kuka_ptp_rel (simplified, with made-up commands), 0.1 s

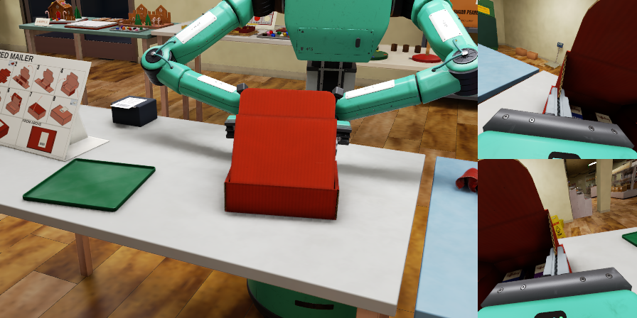R joints 43 48 -80 115 -34 -69 102, 629 -217 129, 99 -5 -14, -6 -100 -7, 2. L joints 70 14 -111 102 -15 -99 116, 625 6 129, 98 11 -14, 12 -99 8, 2. Torso joints 678. Base. Camera 1733 -21 567, -91 -16 -39, -18 98 0

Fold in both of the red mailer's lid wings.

R: PTP_REL {A1 0.06, A2 -0.02, A3 0.03, A4 0.04, A5 0.20, A6 -0.02, A7 -0.08}
R: GRIP(0.0)
L: GRIP(0.0)
